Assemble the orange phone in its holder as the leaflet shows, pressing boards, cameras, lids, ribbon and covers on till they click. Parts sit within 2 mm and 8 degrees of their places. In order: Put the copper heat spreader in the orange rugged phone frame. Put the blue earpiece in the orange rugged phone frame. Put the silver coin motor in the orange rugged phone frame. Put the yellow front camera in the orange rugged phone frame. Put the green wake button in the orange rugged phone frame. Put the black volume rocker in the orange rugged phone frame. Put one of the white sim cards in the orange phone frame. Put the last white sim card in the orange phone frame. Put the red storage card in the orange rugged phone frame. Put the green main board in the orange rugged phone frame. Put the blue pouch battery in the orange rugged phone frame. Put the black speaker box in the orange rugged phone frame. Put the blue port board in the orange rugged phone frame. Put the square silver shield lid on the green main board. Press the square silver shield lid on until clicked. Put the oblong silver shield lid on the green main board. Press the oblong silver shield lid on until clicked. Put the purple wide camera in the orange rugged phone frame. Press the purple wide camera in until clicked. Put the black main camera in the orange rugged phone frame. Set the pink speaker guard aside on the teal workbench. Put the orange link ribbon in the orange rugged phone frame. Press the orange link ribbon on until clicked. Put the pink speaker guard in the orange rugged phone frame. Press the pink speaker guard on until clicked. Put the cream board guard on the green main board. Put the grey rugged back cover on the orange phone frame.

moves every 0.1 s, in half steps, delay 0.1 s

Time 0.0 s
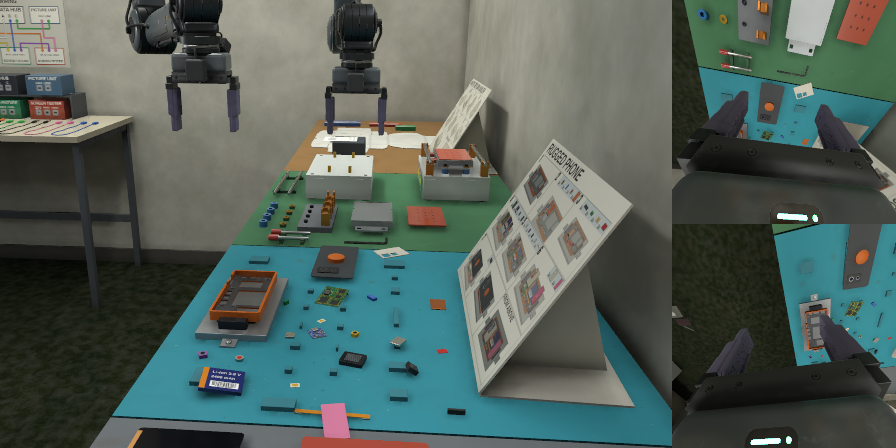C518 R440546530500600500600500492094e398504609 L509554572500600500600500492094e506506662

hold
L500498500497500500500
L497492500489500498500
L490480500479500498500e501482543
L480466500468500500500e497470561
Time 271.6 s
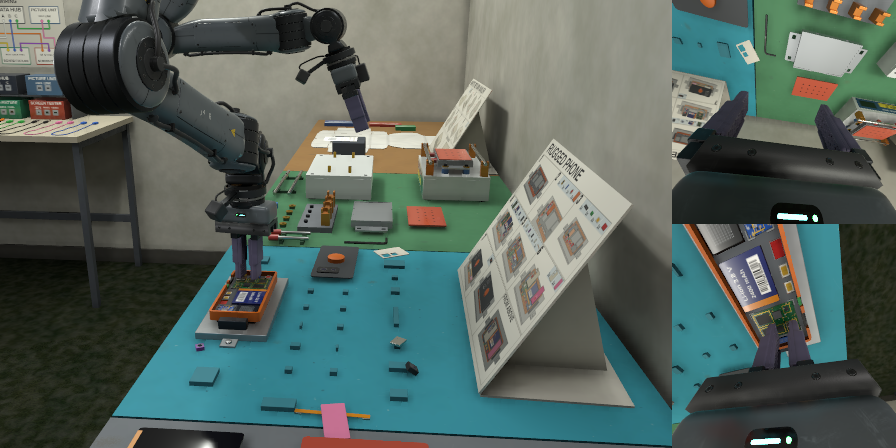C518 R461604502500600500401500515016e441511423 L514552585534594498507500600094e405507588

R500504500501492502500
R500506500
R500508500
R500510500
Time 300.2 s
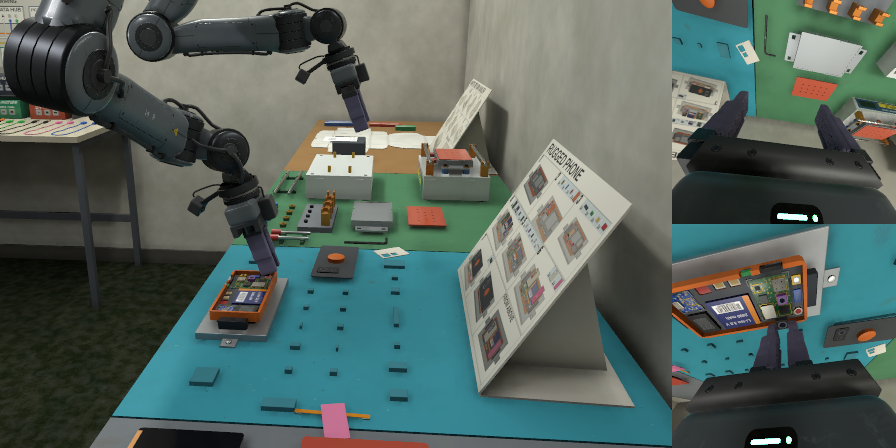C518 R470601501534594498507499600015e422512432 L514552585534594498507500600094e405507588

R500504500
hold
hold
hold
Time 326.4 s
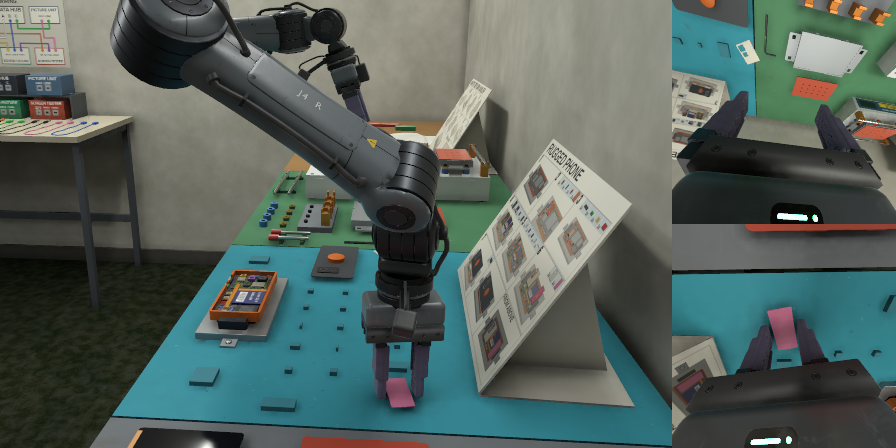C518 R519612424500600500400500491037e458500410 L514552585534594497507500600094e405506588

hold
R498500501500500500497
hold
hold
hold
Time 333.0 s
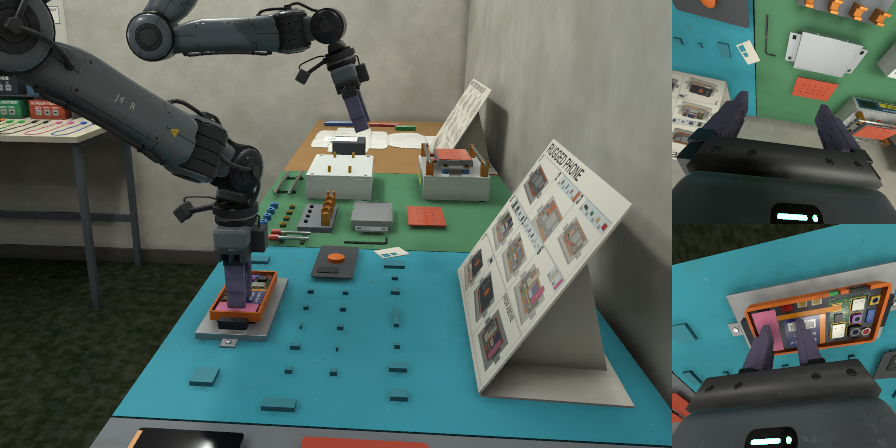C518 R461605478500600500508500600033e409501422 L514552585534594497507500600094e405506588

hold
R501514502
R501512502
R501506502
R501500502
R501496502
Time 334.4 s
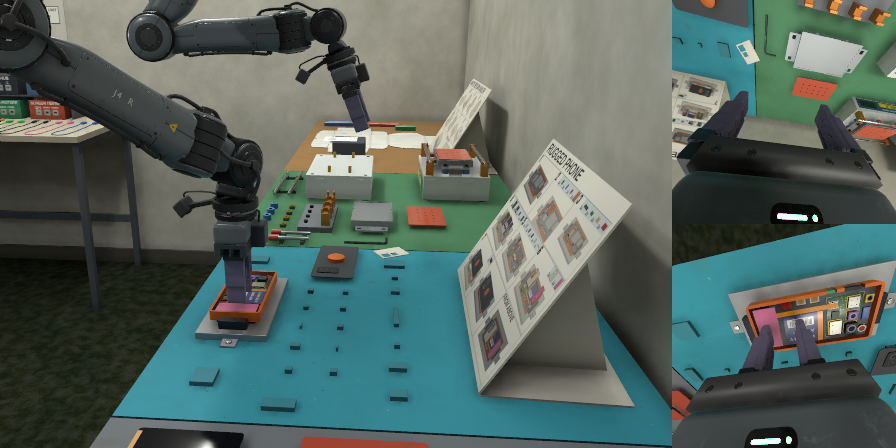C518 R461602478500600500508500600032e408500422 L514552585534594497507500600094e405507588

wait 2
R500500500
hold
B500501500
B501510500
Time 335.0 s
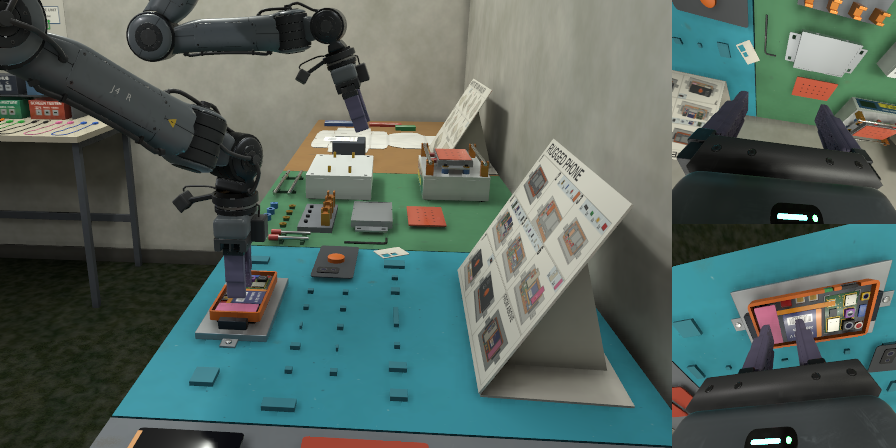C518 R461601478500600500508500600032e408499421 L514552585534594497507500600094e405507588

B502525499
B503539499
B504545499
B503542499
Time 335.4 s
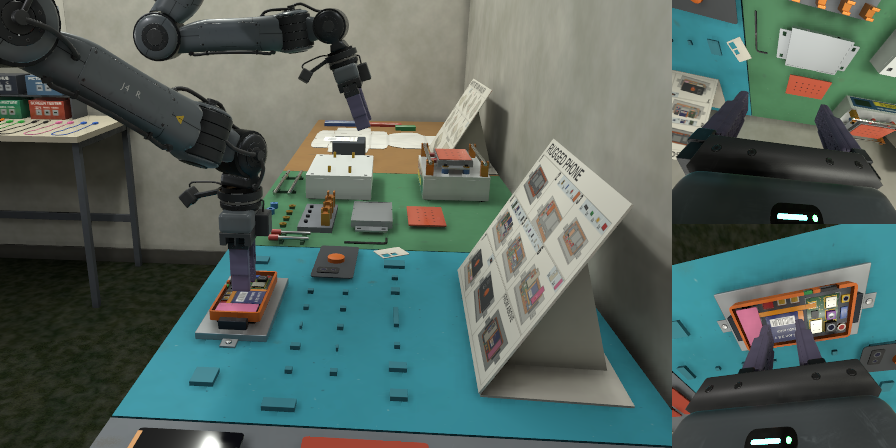C518 R463601490500600501508499600032e410499436 L516552597534594498508500600094e407507603

B502531499
B501514499
hold
hold
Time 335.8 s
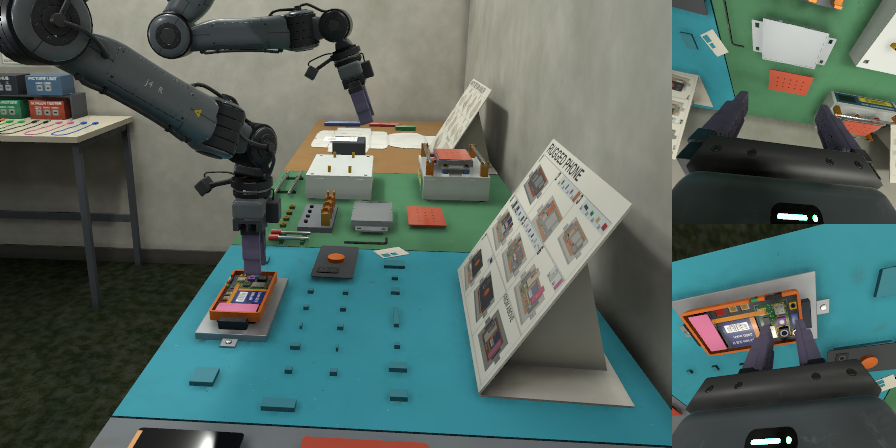C518 R464601502500600501508499600032e411499444 L518552608534594497508500600094e408507611

hold
hold
hold
hold
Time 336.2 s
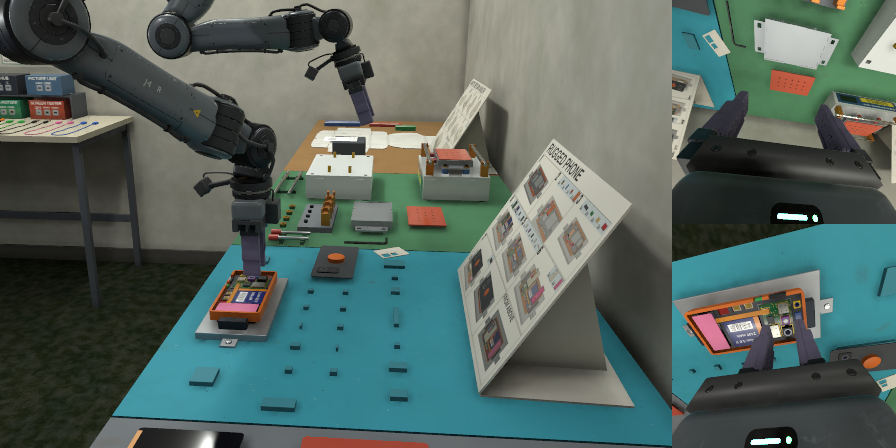C518 R464601500500600500508500600032e411499444 L518552607534594497508500600094e408507611

hold
R504500502500500500520
R510500507500498500500
R525500521500494500500
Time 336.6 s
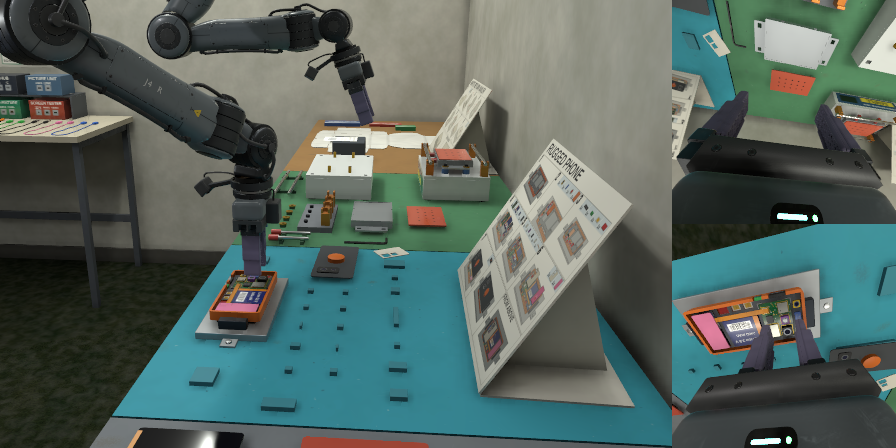C518 R465601501500600500507500600032e411500445 L517552607534594497508500600094e408507611

R543502536500490500500
R566502554500486500500
R582502567500482500500
R595502577500480500500
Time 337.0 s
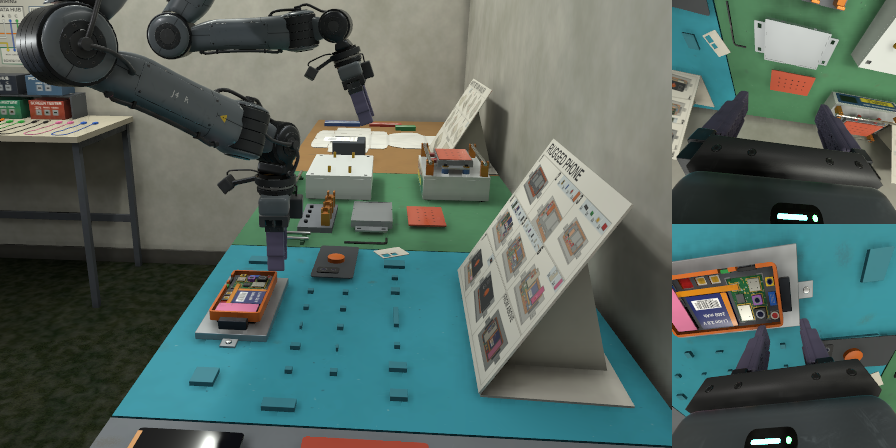C518 R478601512500600500497500600052e419510454 L517552607534594497508500600094e408507611

R600502581500478500500
R601502583500478500500
R601502583500478500500
R601502583500478500500
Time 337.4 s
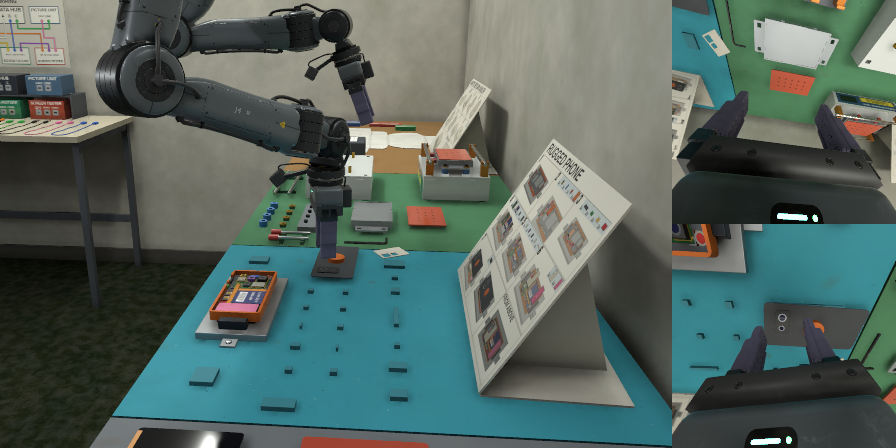C518 R500602531500600500480500598052e437520472 L517552607534594497508500600094e408507611

R601502583500478500500
R596502579500478500500
R588502572500480500500
R571500558500484500500
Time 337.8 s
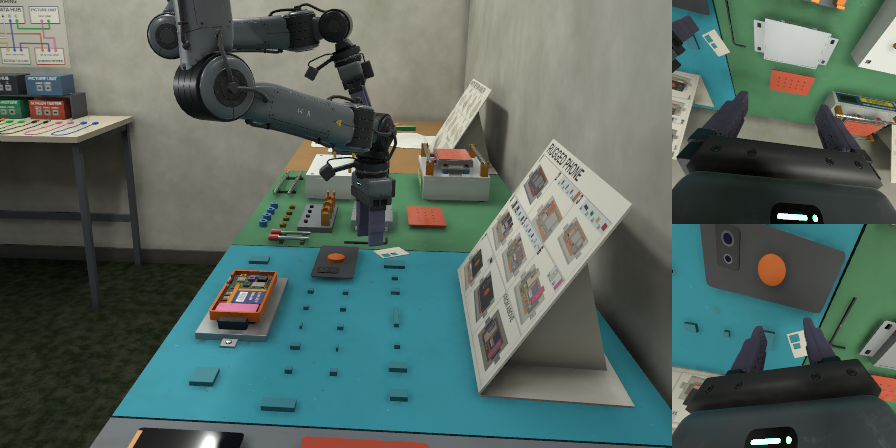C518 R521603548500600500464500593052e459522489 L518552607534594497508500600094e408507611

R550500543500488500500
R529500523
R513500511502498499500
R505500504
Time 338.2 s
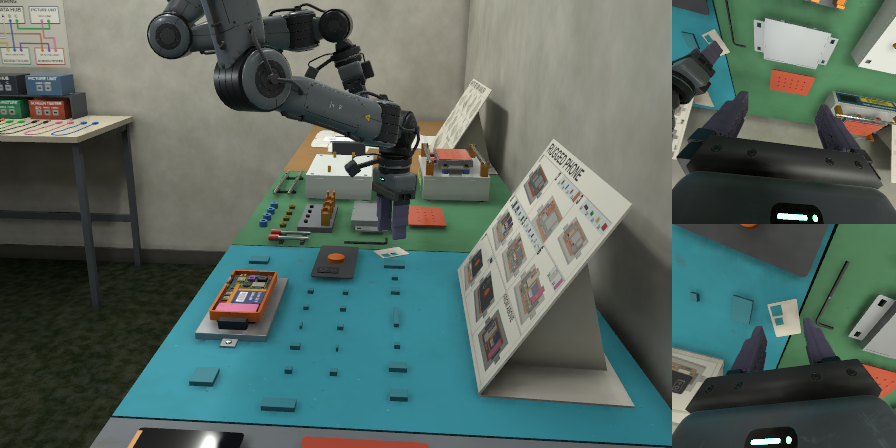C518 R528603555500600500459500591052e467520496 L518552607534594497508500600094e408507611

hold
hold
hold
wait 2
R500512500
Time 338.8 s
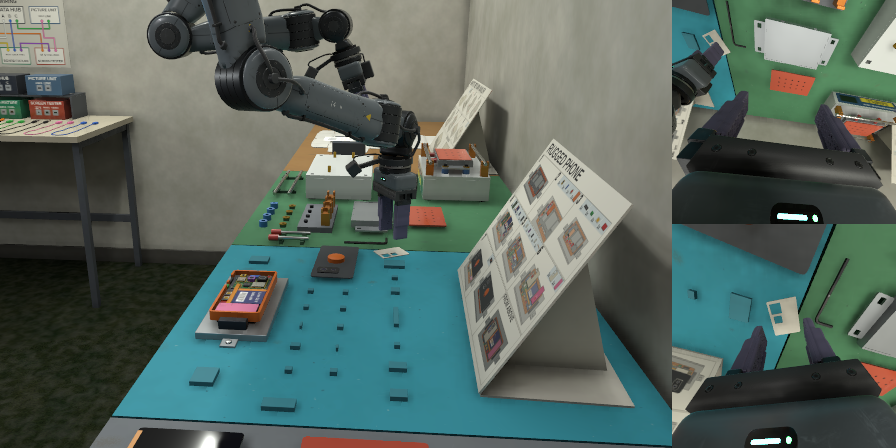C518 R529603555500600500459500591052e467520496 L518552607534594497508500600094e408507611

R499524498
R498534501
R498540501
R500534500
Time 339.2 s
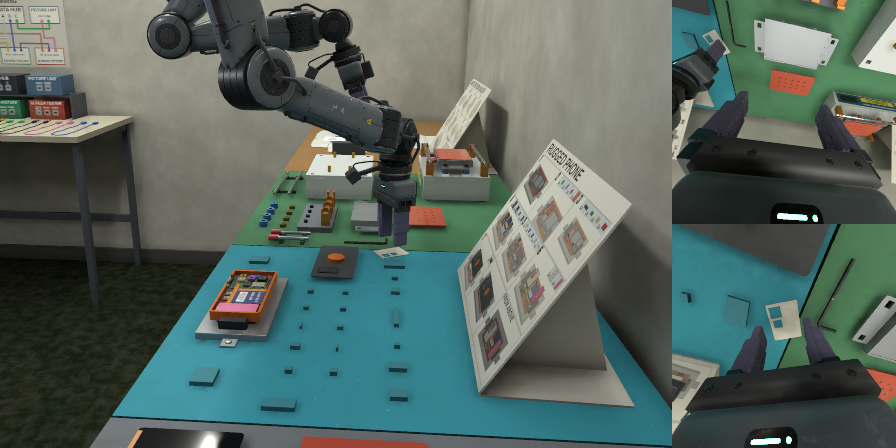C518 R528609555500600500459500591052e470519497 L518552607534594497508500600094e408507611

R500524500
R500514500
R500508500
R500504500
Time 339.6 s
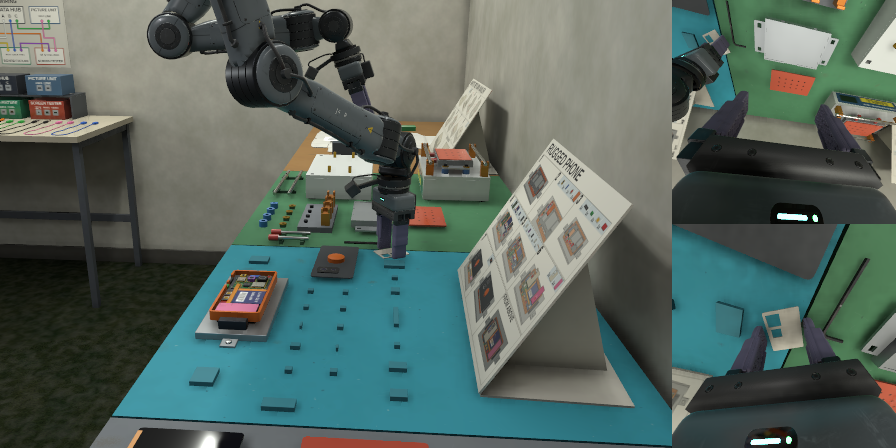C518 R528613555500600500459500591052e471518498 L517552607534594497508500600094e408507611

hold
hold
R500504500500500500492
hold
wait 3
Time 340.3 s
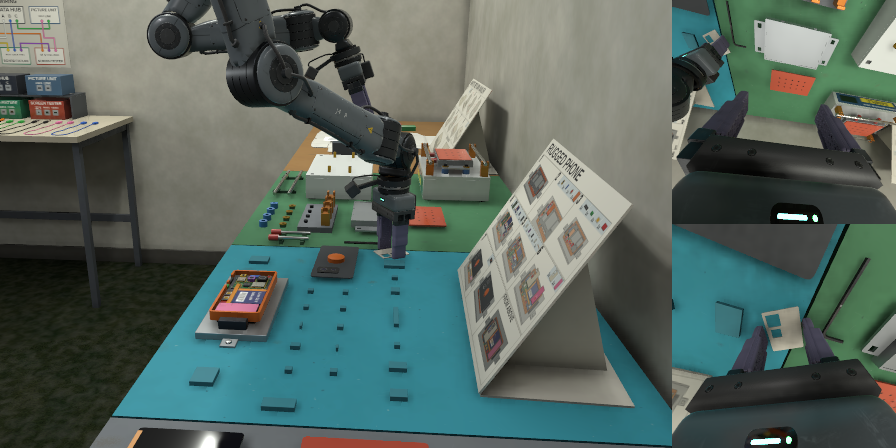C518 R529613555500600500459500591046e471518498 L518552607534594497508500600094e408507611

R498504501500500500492
hold
R498504501500500500492
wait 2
R499500498
R499492498
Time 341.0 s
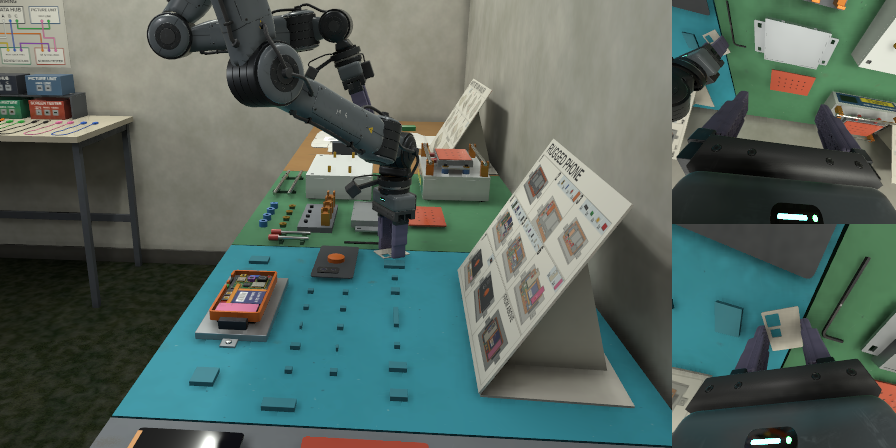C518 R529613555500600500459500591045e471519498 L518552607534594497508500600094e408507611

R500478500
R500464500
R499458498
R496460498500498500500
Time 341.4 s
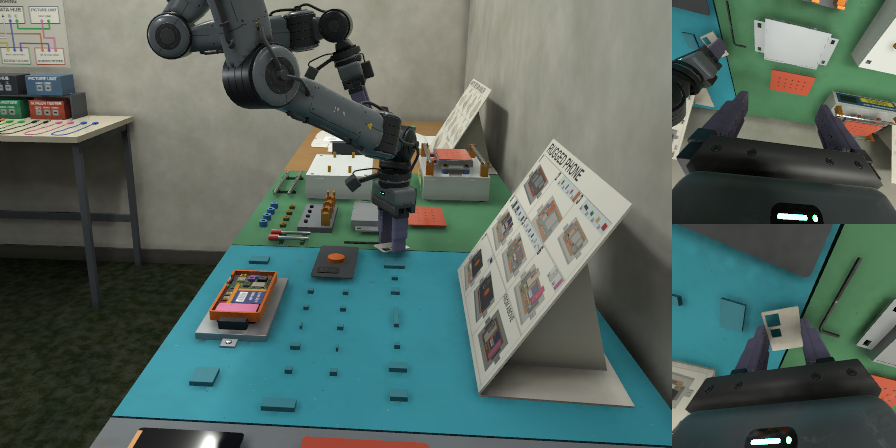C518 R529609555500600500459500591045e469519497 L518552607534594497508500600094e408507611

R493470493500490500500
R483484487498480501500
R471494477500466500500
R457498464500452500500
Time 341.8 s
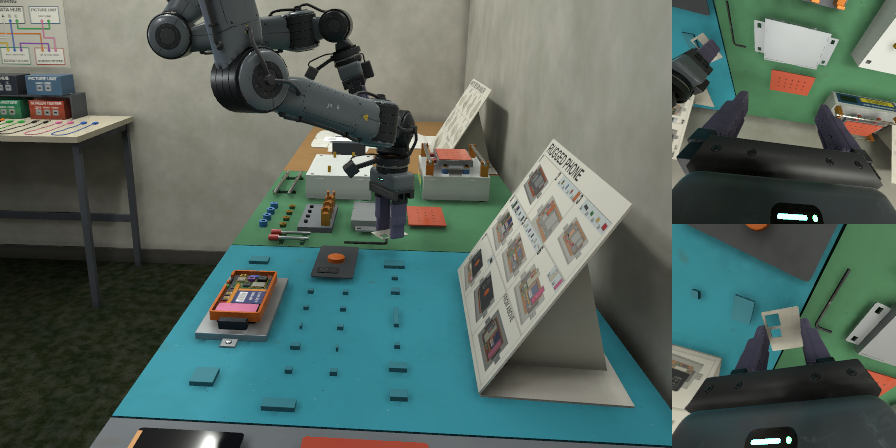C518 R526602553500600500449500586045e464521492 L518552607534594497508500600094e408507611

R441502451500436500500e473504441
R432502443500422500500
R425502436500414503500
R421500434500410503500
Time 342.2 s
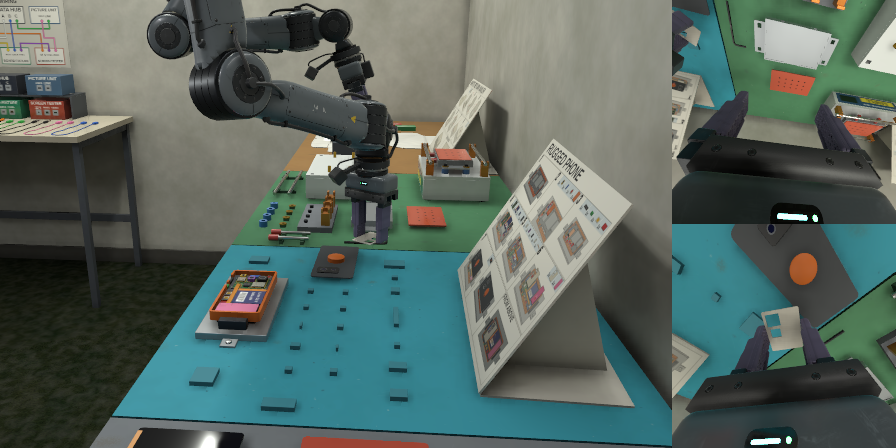C518 R515602543501600500417501556045e459521480 L518552607534594497508500600094e408507611

R420500432500408500500
R418502431500406500500
R420502432500406503500
R419502435500408503500
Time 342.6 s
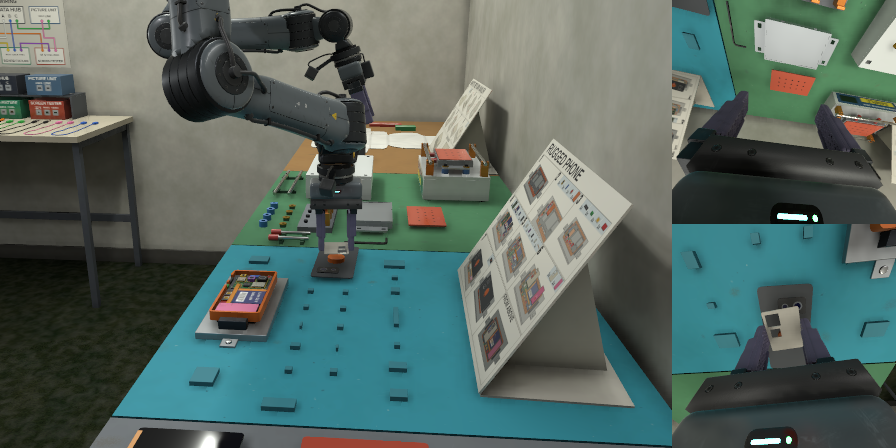C518 R495602526501600500402501480045e458515454 L517552607534594497508500600094e408507611

R418502433500408500500
R418500431500408500500
R423500434501412502500
R428500441501416502500
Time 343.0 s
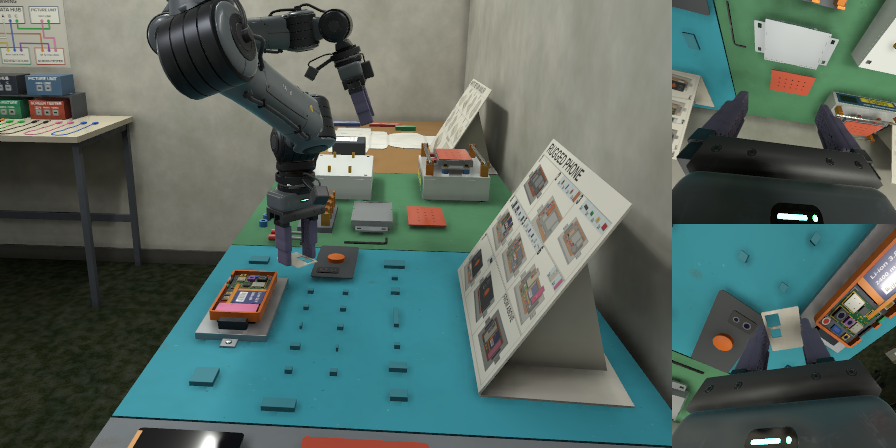C518 R477602511500600500438500422045e463502436 L517552607534594497508500600094e408507611

R437502449500428500500
R450502457500444500500
R465504471500460500500
R479506481500474500500
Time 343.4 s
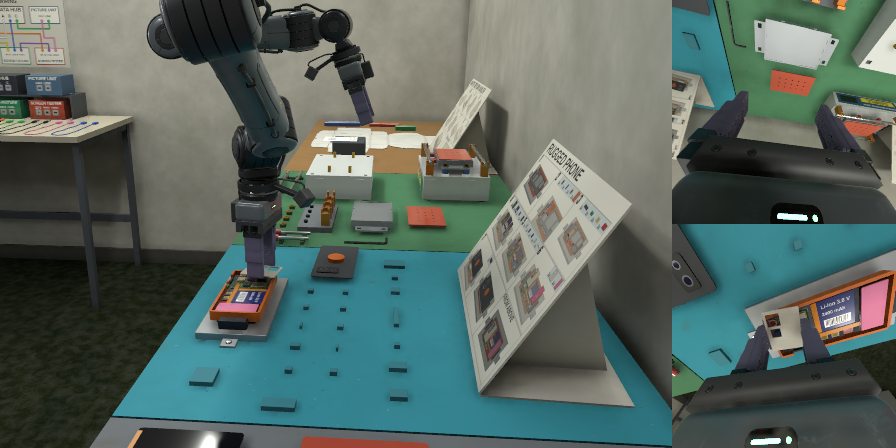C518 R465602500500600500483500401045e465495428 L517552607534594497508500600094e408507611

R489508491500486500500
R498506497500494500500
R498504501
hold
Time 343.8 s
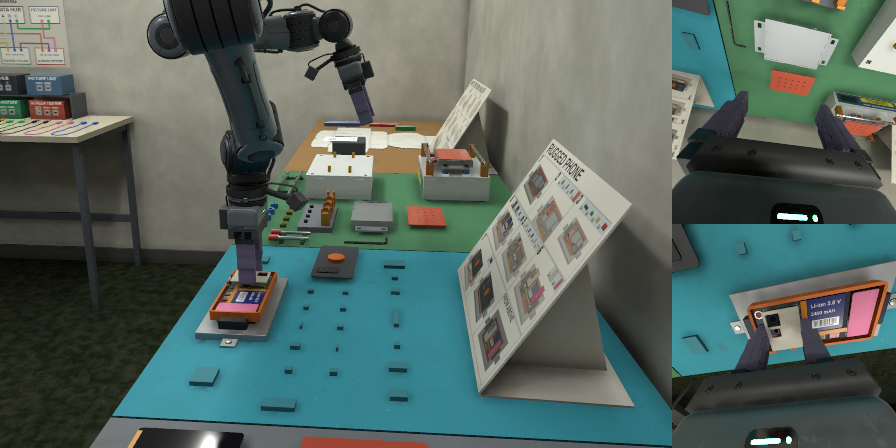C518 R463604499500600500493500400045e466494428 L518552607534594497508500600094e408507611

hold
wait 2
R500502500
R500504500
R500504500
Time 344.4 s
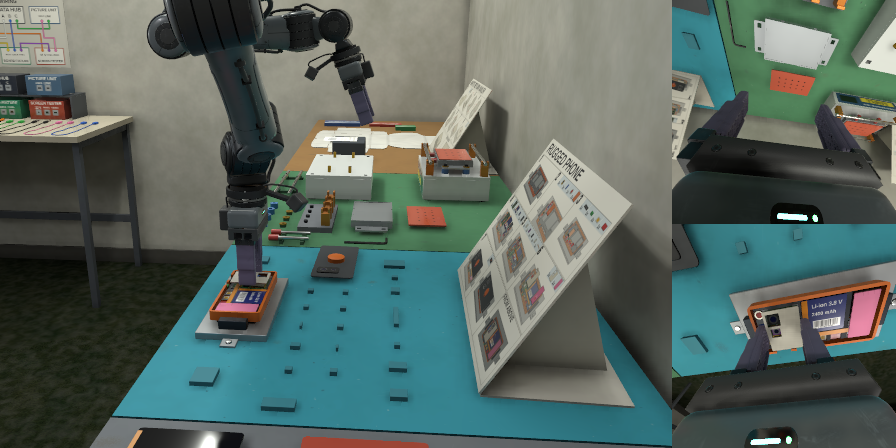C518 R463604499500600500493500400045e466494428 L518552607534594497508500600094e408507611

R500506500
R500508500
R500508500
R500506500
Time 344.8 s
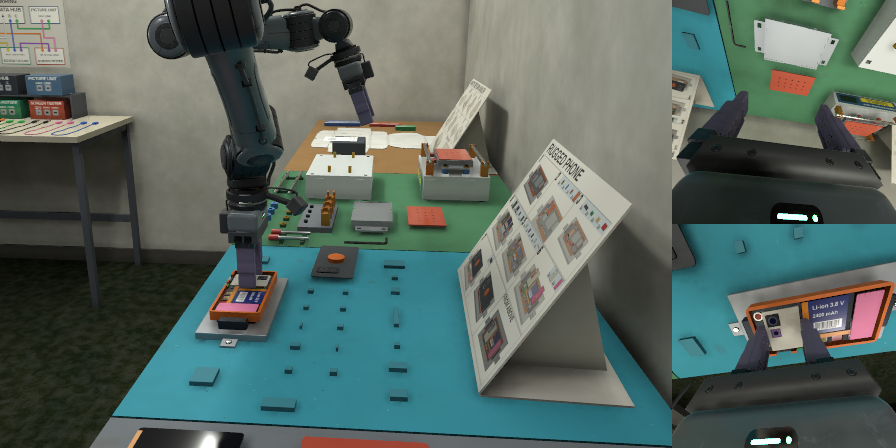C518 R463605499500600500493500400045e466495428 L518552607534594497508500600094e408507611

R500510500
R500512500
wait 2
R500512500
hold
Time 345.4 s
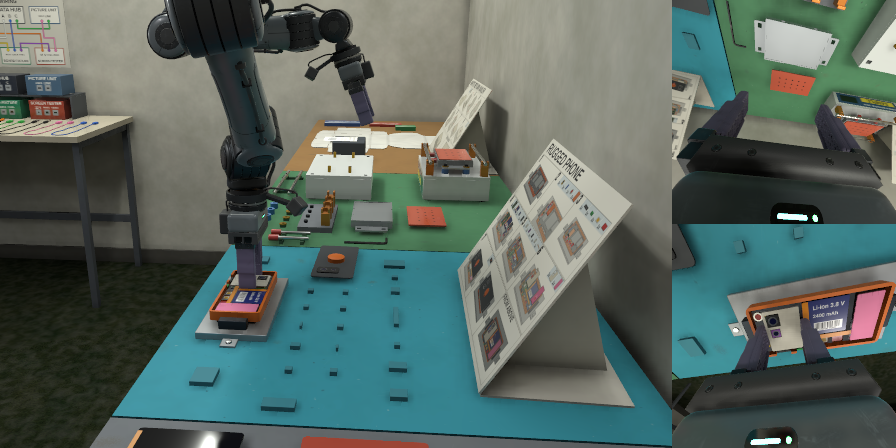C518 R463606499500600500493500400045e466495429 L518552607534594497508500600094e408506611

R500508500
R500506500
R500504500
R500502500
hold
R500500500
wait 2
R500500500500500500510
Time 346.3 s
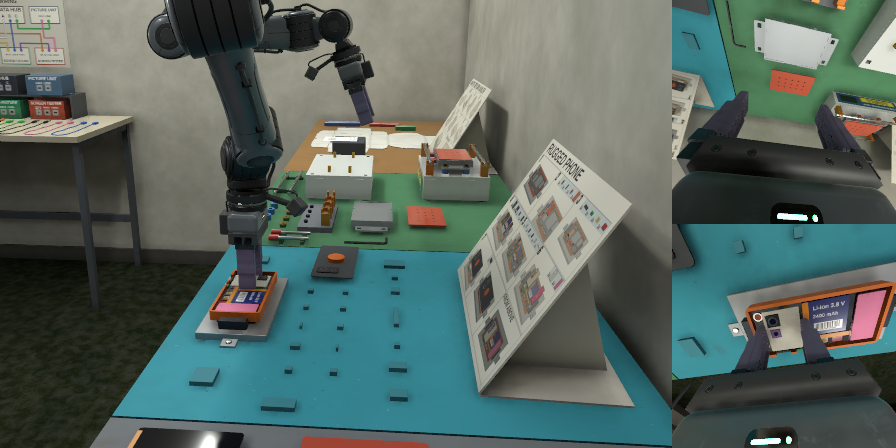C518 R463606499500600500493500400045e466495429 L518552607534594497508500600094e408507611

R500500500500500500503
hold
hold
hold
R500496500
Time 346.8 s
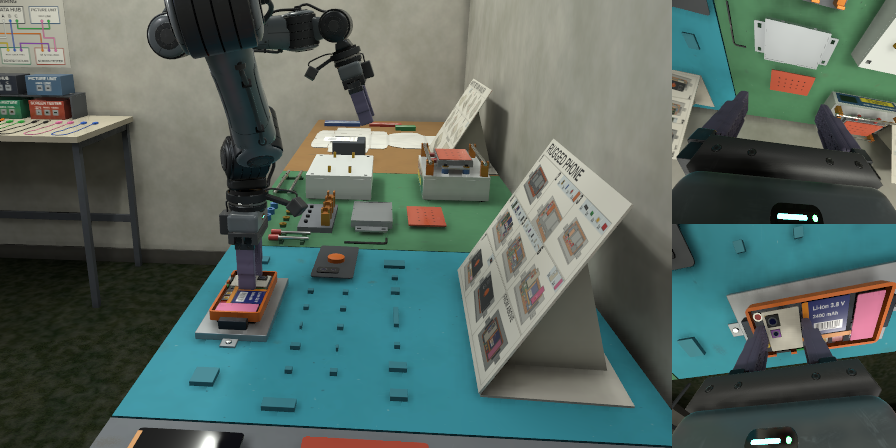C518 R463606499500600500493500400048e466495429 L518552607534594497508500600094e408507611

R500490500
R502484499
R505484504
R511490512
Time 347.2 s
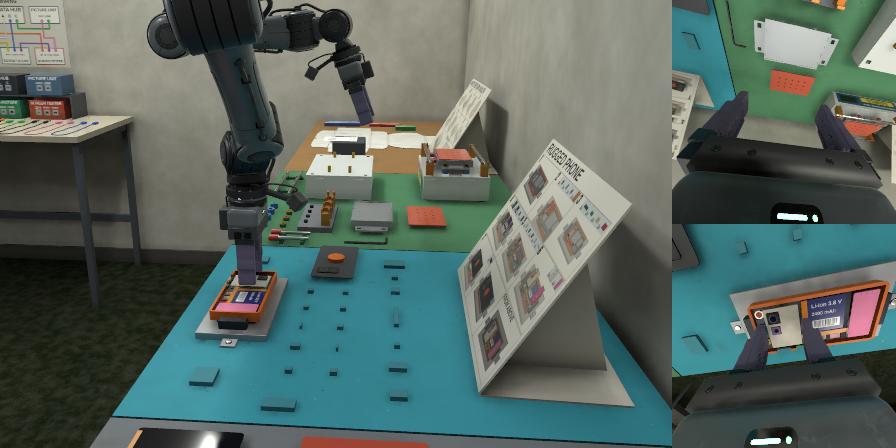C518 R463603499500600500493500400048e466494428 L517552607534594497508500600094e408507611

R523494533
R541498554
R558502574500502500500
R569504586
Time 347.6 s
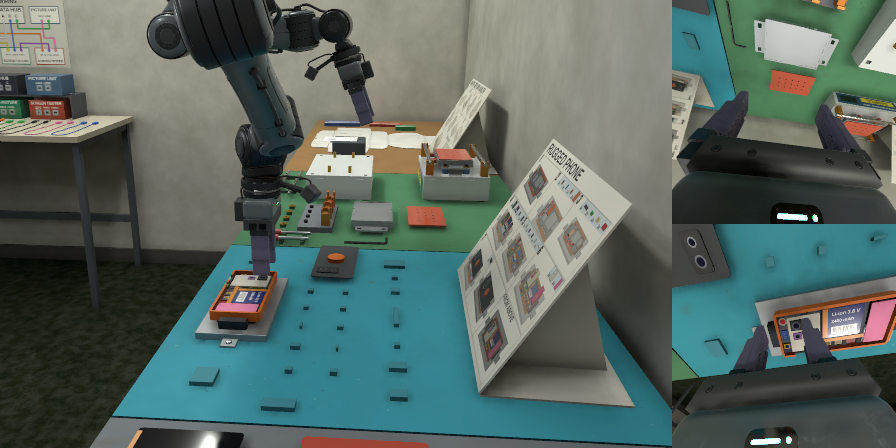C518 R471602510500600500492500400048e469501436 L518552607534594497508500600094e408507611

R571502589501502502500
R571502589
R568502584498502501500
R561500579498502501500
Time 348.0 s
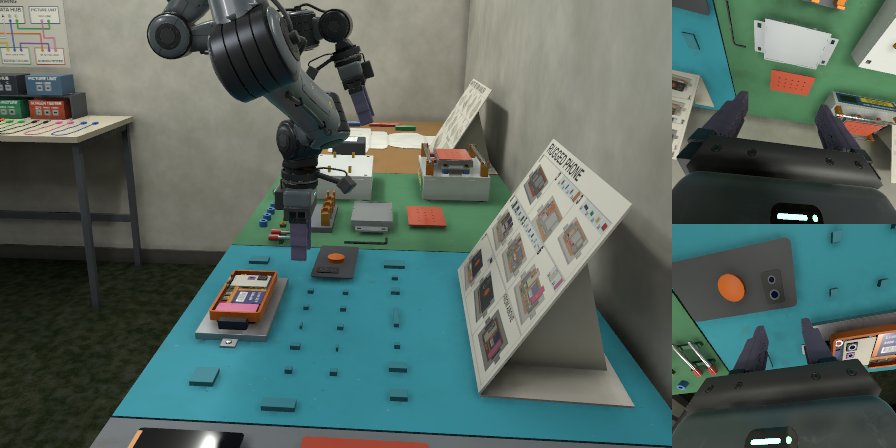C518 R487603530499600500491500400048e475511455 L518552607534594497508500600094e408507611

R546500561
R526500533
R511500512500502500500
R505500504
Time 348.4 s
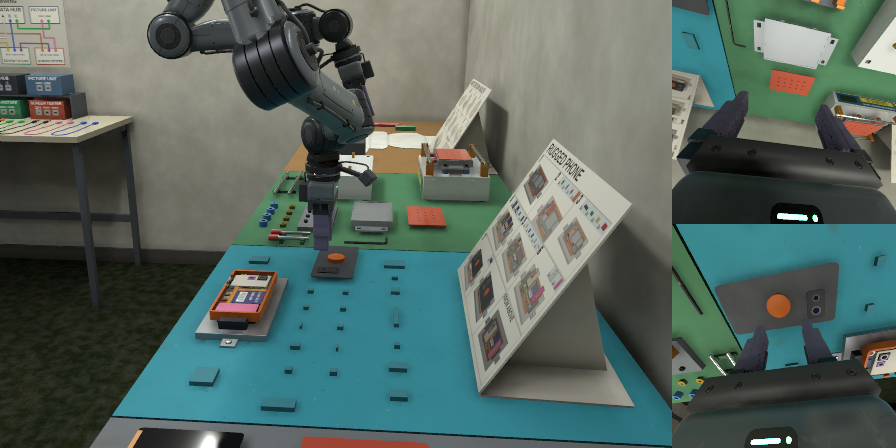C518 R493603538499600500490500401048e479513465 L517552607534594497508500600094e408507611

hold
hold
hold
R506506498500500500493
R516514498
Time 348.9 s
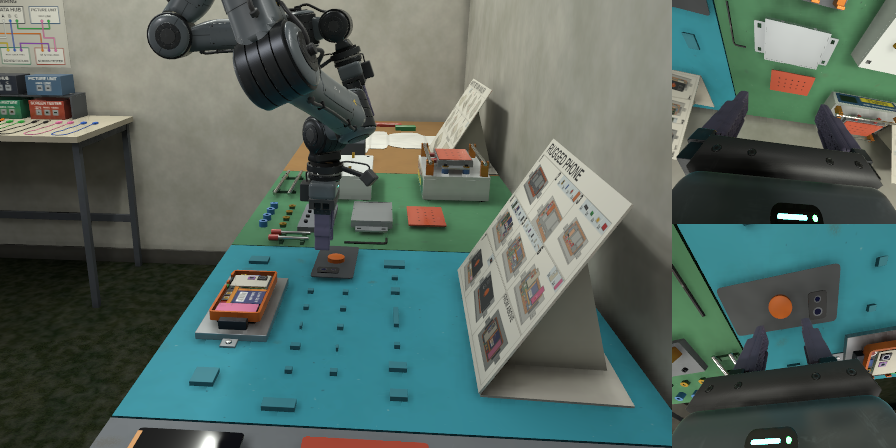C518 R494603539499600500489500401048e479513465 L517552607534594497508500600094e408507611

R525520497
R529522496
R520522498
R510520500
